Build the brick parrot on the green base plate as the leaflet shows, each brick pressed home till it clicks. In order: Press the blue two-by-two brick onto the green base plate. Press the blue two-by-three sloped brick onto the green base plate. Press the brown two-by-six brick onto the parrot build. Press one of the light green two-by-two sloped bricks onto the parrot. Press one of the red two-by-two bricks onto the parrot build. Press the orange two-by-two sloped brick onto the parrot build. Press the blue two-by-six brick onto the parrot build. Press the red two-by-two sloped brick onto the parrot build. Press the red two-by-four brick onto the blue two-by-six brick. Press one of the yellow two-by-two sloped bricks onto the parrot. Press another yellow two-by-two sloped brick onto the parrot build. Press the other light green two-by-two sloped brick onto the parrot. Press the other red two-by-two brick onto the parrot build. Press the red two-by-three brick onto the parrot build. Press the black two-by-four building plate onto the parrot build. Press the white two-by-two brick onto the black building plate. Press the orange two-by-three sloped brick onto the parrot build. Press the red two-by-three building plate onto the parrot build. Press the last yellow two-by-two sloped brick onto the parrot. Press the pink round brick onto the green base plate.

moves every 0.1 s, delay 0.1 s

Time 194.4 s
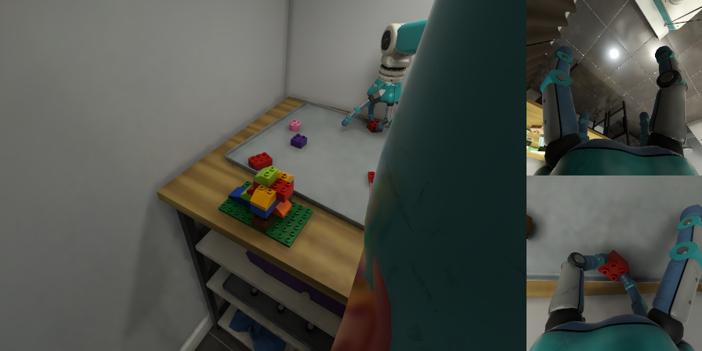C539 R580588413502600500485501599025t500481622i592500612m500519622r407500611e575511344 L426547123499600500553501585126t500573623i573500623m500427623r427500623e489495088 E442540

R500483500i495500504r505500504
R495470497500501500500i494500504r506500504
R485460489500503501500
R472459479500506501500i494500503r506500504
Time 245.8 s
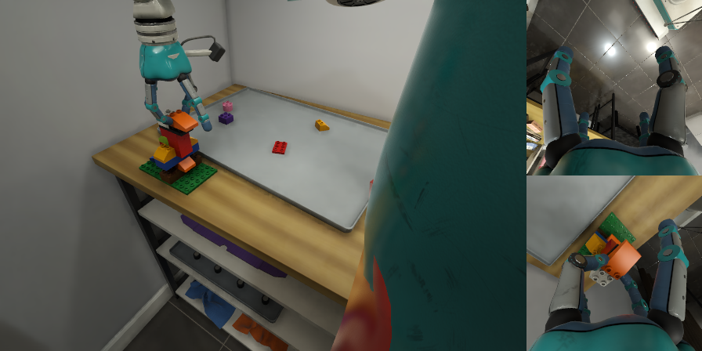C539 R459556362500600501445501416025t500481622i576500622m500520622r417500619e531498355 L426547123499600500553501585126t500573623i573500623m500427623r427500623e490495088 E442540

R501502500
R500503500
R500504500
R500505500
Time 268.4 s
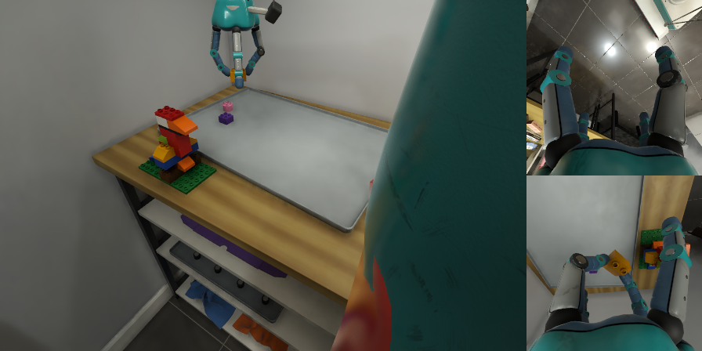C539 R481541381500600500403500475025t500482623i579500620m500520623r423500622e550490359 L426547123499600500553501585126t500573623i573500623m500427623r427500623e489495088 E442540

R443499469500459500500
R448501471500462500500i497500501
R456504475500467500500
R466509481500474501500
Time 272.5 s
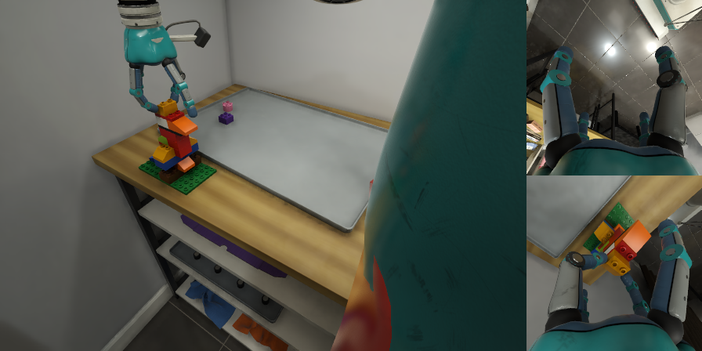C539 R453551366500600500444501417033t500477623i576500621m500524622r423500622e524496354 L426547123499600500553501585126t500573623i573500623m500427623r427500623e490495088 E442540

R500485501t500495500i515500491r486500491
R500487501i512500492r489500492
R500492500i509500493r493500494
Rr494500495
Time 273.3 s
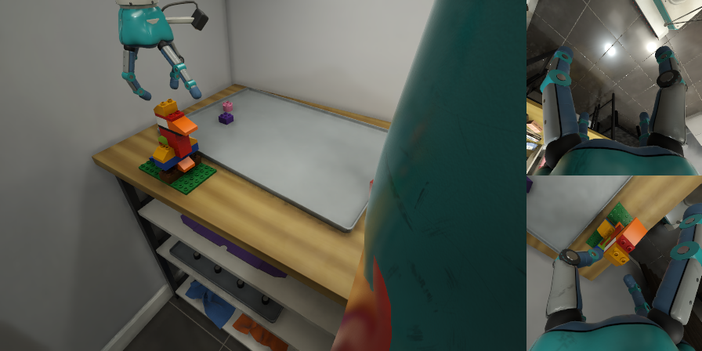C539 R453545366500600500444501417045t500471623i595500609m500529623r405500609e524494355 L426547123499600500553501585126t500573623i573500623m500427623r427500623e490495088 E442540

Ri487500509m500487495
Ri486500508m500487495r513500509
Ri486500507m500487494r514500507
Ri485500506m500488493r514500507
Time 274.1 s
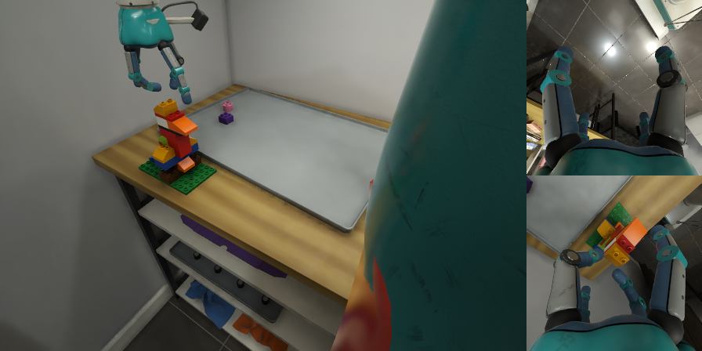C539 R453545366500600500444501417017t500472623i563500626m500502611r436500626e524494355 L426547123499600500553501585126t500573623i573500623m500427623r427500623e490495088 E442540

Ri485500502m500491491r516500502
Ri486500501m500491490r513500501
Ri489500500m500492490r510500500
R500497501i492500499m500493489r508500499
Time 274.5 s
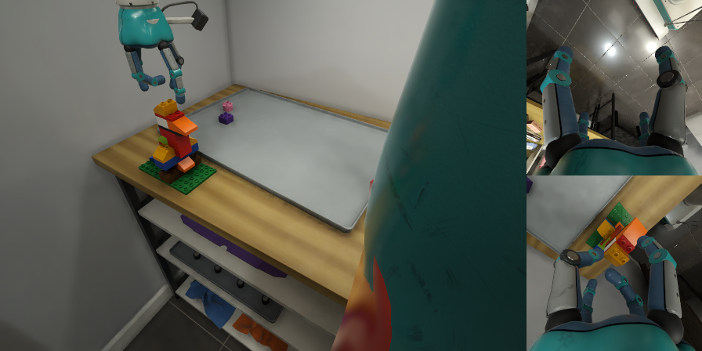C539 R453545366500600500444501417006t500472623i546500628m500491600r453500628e524494355 L426547123499600500553501585126t500573623i573500623m500427623r427500623e490495088 E442540

R502491503500498499500i494500499m500493489r507500499
R505485507502496499500i495500499m500494489r506500499
R513486520507490496500i495500498m500496490r506500498
R523490535513483493500i496500498m500498492r505500498
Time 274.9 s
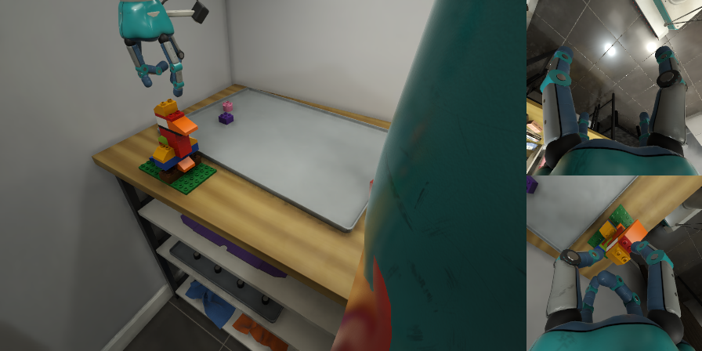C539 R454541369502600503447503415000t500472623i538500627m500484587r461500627e525491356 L426547123499600500553501585126t500573623i573500623m500427623r427500623e490495088 E442540

R530495546517478493500i496500498m500500494r505500498
R533499551519476494500i496500498m500500496r505500498
R534507551520476495500i495500498r504500498
R533515550520476496500r503500498
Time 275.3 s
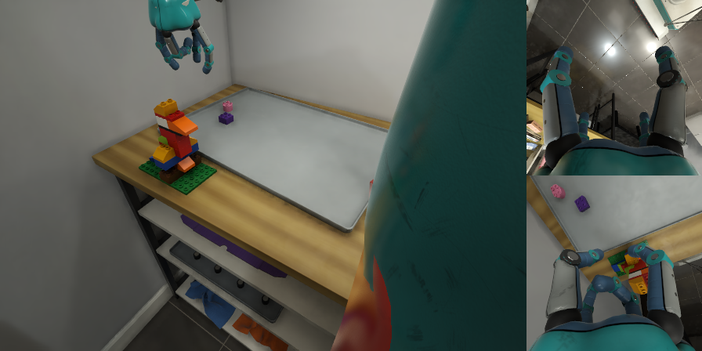C539 R467540389506595529478530407000t500472623i533500625m500483580r468500625e536486360 L426547123499600500553501585126t500573623i573500623m500427623r427500623e490495088 E442540

R530527545519478498500i498500499r502500499
R527536542517480500500
R526541540516481502500
R526542539516482503500
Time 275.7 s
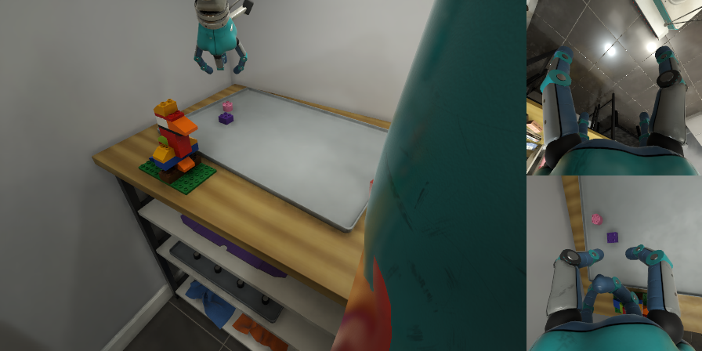C539 R479553409495584554509554416000t500472623i530500623m500483579r470500623e550489360 L426547123499600500553501585126t500573623i573500623m500427623r427500623e489495088 E442540

R525540536515483504500
R522536533513485504500
R519531528511487504500
R515525522509490504500
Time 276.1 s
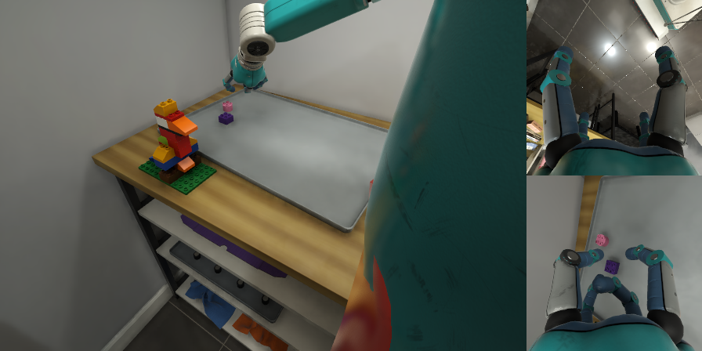C539 R489569424477571566525570433000t500472623i530500623m500483579r470500623e556497357 L425547123499600500553501585126t500573623i573500623m500427623r427500623e489495088 E442540

R511518515506492503500
R508512511504495502500
R504505506502497502500
R501501501501499501500
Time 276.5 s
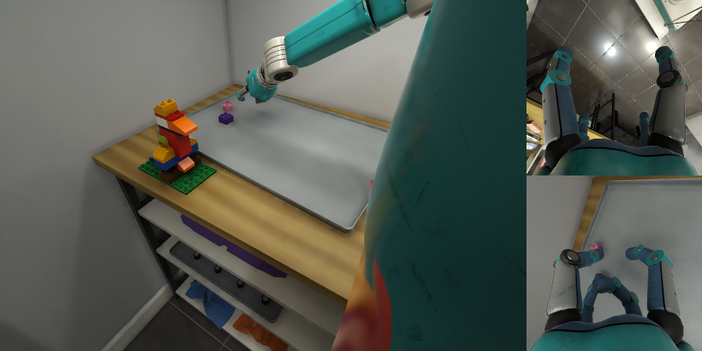C539 R493576431467565568529576442000t500472623i530500623m500483579r470500623e556501355 L426547123499600500553501585126t500573623i573500623m500427623r427500623e489495088 E442540

hold
hold
R500499500 B501500500
B510500500
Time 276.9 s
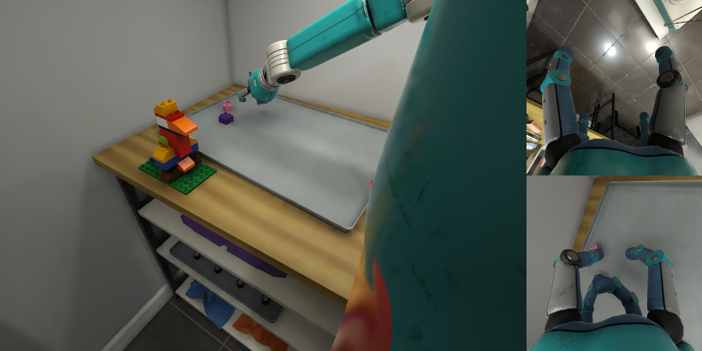C539 R493577431466565569529576442000t500472623i530500623m500483579r470500623e556502355 L426547123499600500553501585126t500573623i573500623m500427623r427500623e489495088 E442540

B524500500
B537500500
B545500500
B543500500
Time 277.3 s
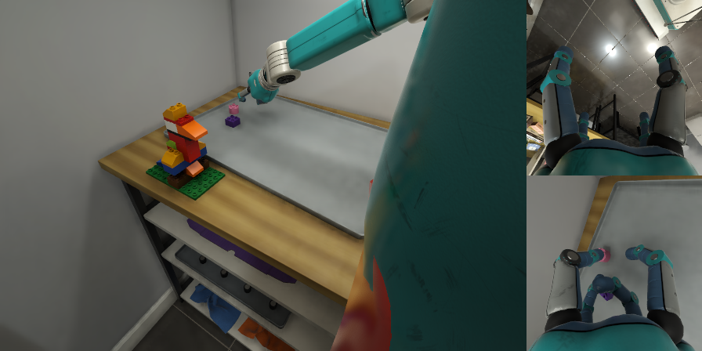C539 R493577431466565569528576442000t500472623i530500623m500483579r470500623e554502356 L426547123499600500553501585126t500573623i573500623m500427623r427500623e487495089 E442540

B535500500
B520500500
hold
hold
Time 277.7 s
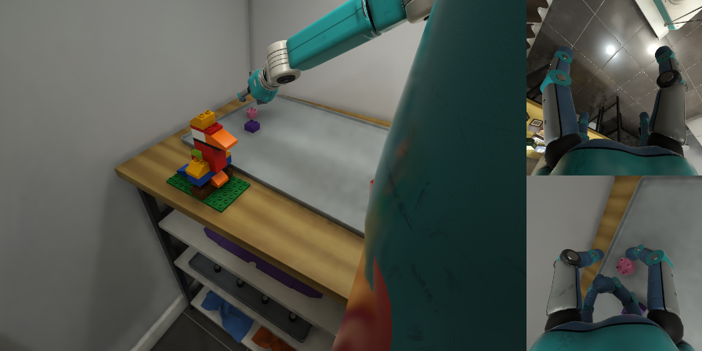C539 R493577430467565569529576442000t500472623i530500623m500483579r470500623e557502354 L426547123500600499553501585126t500573623i573500623m500427623r427500623e490495087 E442540

hold
hold
hold
hold
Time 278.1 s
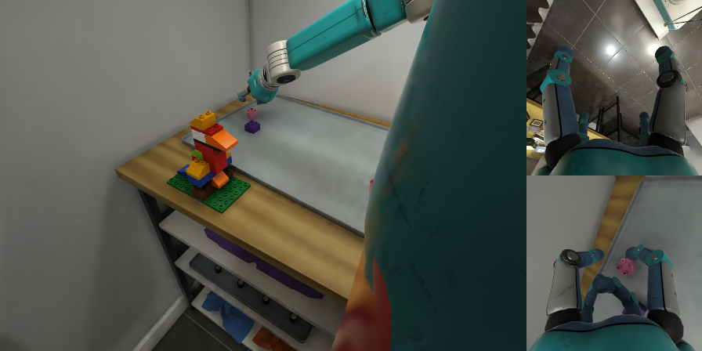C539 R493577431467565569529576442000t500472623i530500623m500483579r470500623e557502354 L426547123499600499553501585126t500573623i573500623m500427623r427500623e490495088 E442540

R500506500
R497515502
R496522503
R498522502
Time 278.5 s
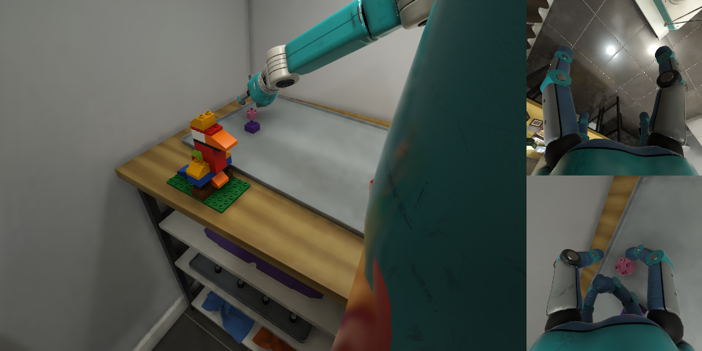C539 R492581431466565569528576442000t500472623i530500623m500483579r470500623e552506353 L426547123499600500553501585126t500573623i573500623m500427623r427500623e489495088 E442540

R500518500
R500512499
R500506499
R500502500
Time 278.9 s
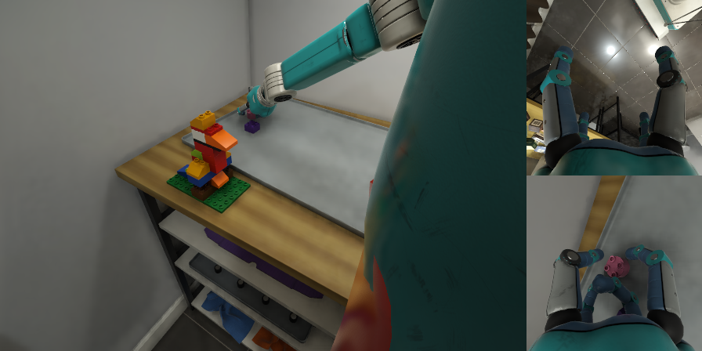C539 R491589431466565569528576442000t500472623i530500623m500483579r470500623e547511351 L426547123499600500553501585126t500573623i573500623m500427623r427500623e489495088 E442540

R501500501501501500500
hold
hold
R500498500
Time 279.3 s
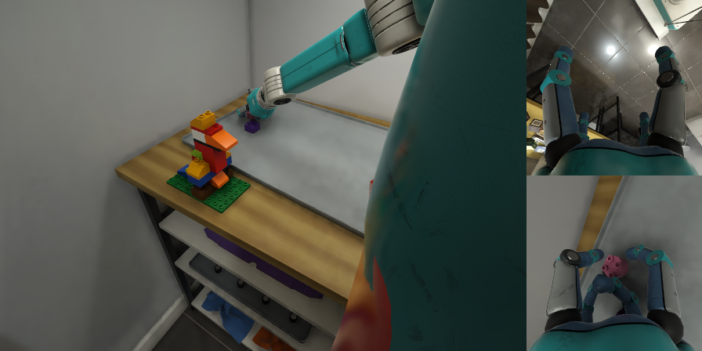C539 R492589431467564569528577442000t500472623i530500623m500483579r470500623e547511350 L426547123499600500553501585126t500573623i573500623m500427623r427500623e489495088 E442540

Ri492500500r508500500
Ri494500501r506500501
Ri494500501r506500501
Ri493500500r507500500
Ri492500499r509500499
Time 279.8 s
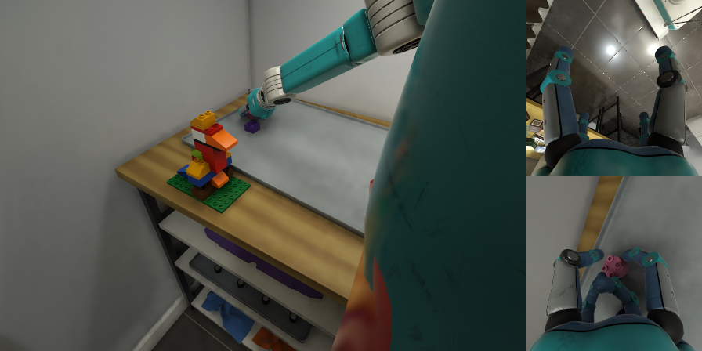C539 R492589431467564569528577442000t500472623i524500624m500483579r476500624e547511350 L426547123499600500553501585126t500573623i573500623m500427623r427500623e489495088 E442540

Ri491500499r509500499
Ri491500498r509500498
Ri490500498r511500497
Ri489500497
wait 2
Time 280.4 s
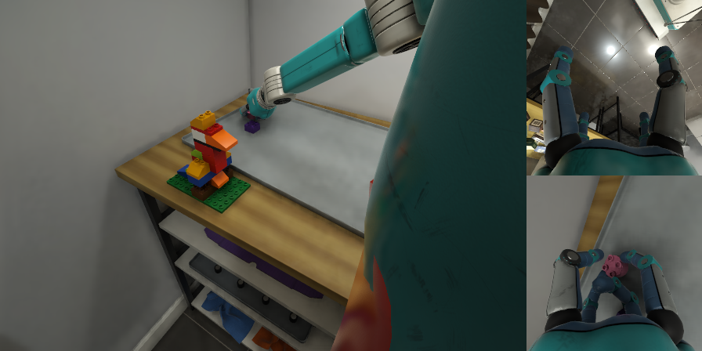C539 R492589432467564569528577442000t500472623i520500626m500483579r480500625e547511350 L425547123499600500553501585126t500573623i573500623m500427623r427500623e489495088 E442540

R500489500
R501477498
R504465489500499500500
R506460476
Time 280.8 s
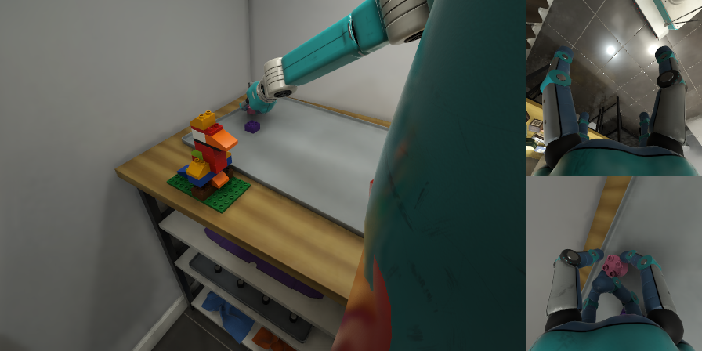C539 R492580429467564569528577443000t500472623i520500626m500483579r480500625e555505353 L426547123499600499553501585126t500573623i573500623m500427623r427500623e490495088 E442540

R510467458500498500500
R513477443500497500500
R515484434500496500500
R515486434500497501500
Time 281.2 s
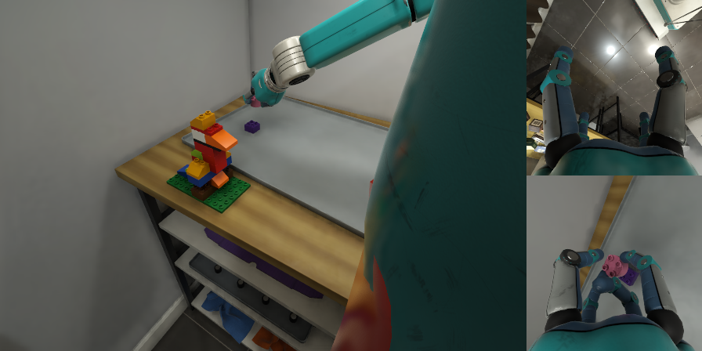C539 R497569407464564568531577444000t500472623i520500626m500483579r480500625e573495353 L425547123499600499553501585126t500573623i573500623m500427623r427500623e489495088 E442540

R515488434499497500500
R515488434499497500500
R515488433500497500500
R513488433500497500500
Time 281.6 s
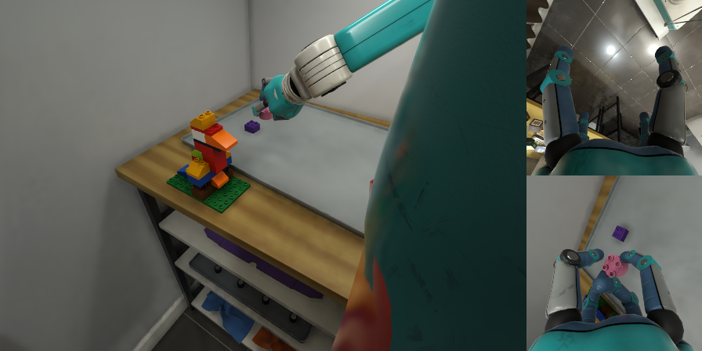C539 R504564379461564566533577445000t500472623i520500626m500483579r480500625e584489350 L425547123499600499553501585126t500573623i573500623m500427623r427500623e489495088 E442540

R505492433500496500500
R494496434500496500500
R482501435500497500500
R474505437499497500500
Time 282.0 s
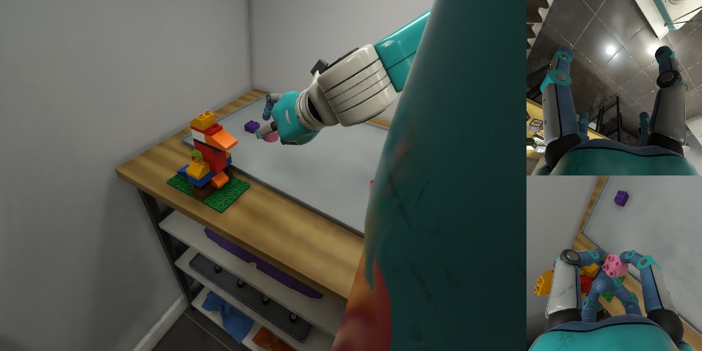C539 R502562350458564564535577446000t500472623i520500626m500483579r480500625e585501345 L425547123499600500553501585126t500573623i573500623m500427623r427500623e489495088 E442540

R468510441499497500500
R466515448500497500500
R467526473
R471535502500499500500
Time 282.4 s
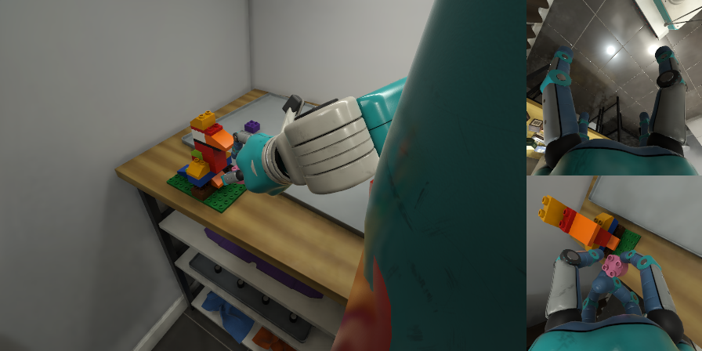C539 R488569330455564562537577448000t500472623i520500626m500483579r480500625e572523336 L426547123499600500553501585126t500573623i573500623m500427623r427500623e489495088 E442540

R477536518
R483530520
R489520516
R492511511
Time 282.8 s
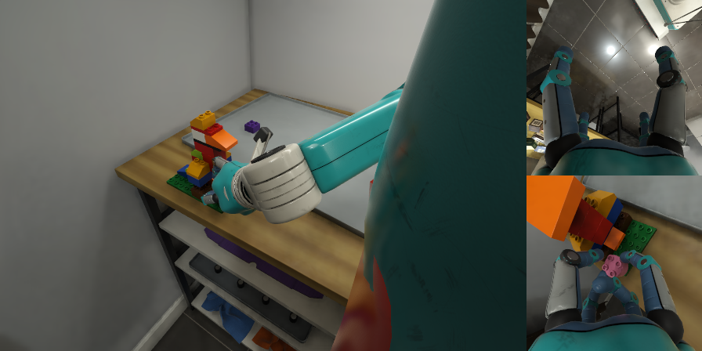C539 R480583338455564562537577448000t500472623i520500626m500483579r480500625e566527335 L426547123499600500553501585126t500573623i573500623m500427623r427500623e490495088 E442540

R496506506
hold
hold
R501499499
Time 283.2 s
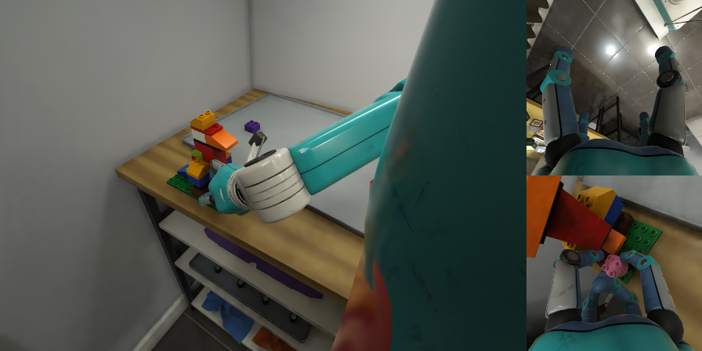C539 R479584339455564562537577448000t500472623i520500626m500483579r480500625e565527335 L426547123499600500553501585126t500573623i573500623m500427623r427500623e489495088 E442540

hold
hold
R500499500
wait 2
R500500499
R500502497
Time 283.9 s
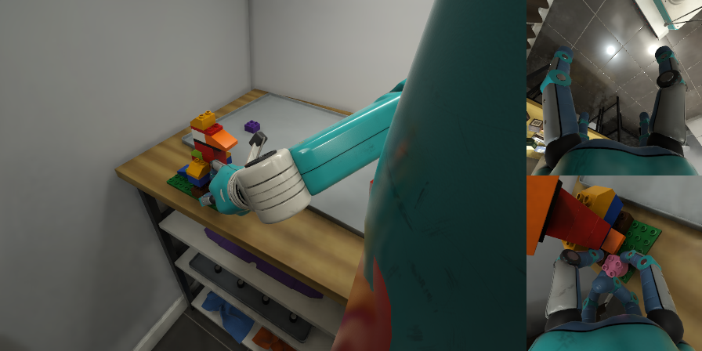C539 R479585339455564562537577448000t500472623i520500626m500483579r480500625e565527335 L425547123499600500553501585126t500573623i573500623m500427623r427500623e489495088 E442540

R501503495500500499500
R501502497
R500502499
R500502500
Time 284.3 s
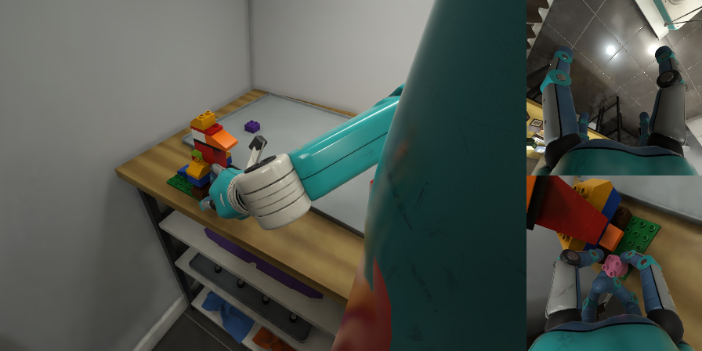C539 R479586338456565562538576448000t500472623i520500626m500483579r480500625e565528334 L425547123499600500553501585126t500573623i573500623m500427623r427500623e489495088 E442540

R500502499
R500503499
R500505500
R500499500
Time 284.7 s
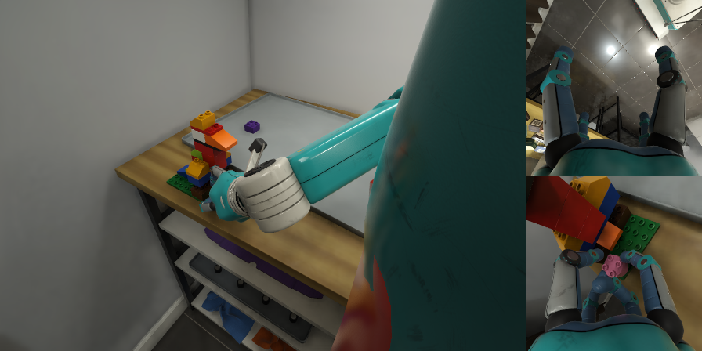C539 R479587338456564562538577448000t500472623i520500626m500483579r480500625e564528334 L425547123499600500553501585126t500573623i573500623m500427623r427500623e489495088 E442540

hold
hold
hold
hold
hold
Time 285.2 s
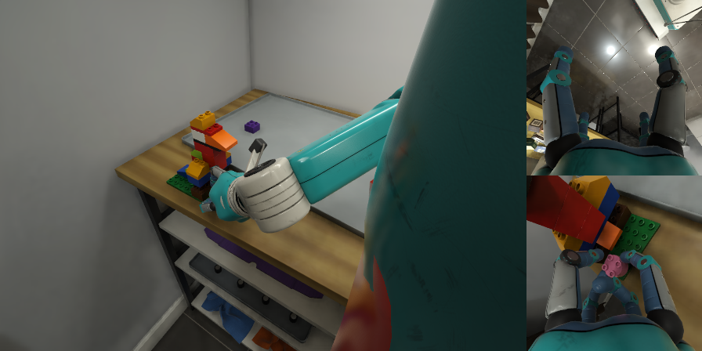C539 R479587337456565562538576448000t500472623i521500626m500483579r480500626e565528334 L426547123499600500553501585126t500573623i573500623m500427623r427500623e489495088 E442540

R500499501i497500499r503500499
Ri508500500r492500500
Ri507500499r493500499
Ri506500499r494500499
Ri506500499r494500499
Ri503500499r496500499
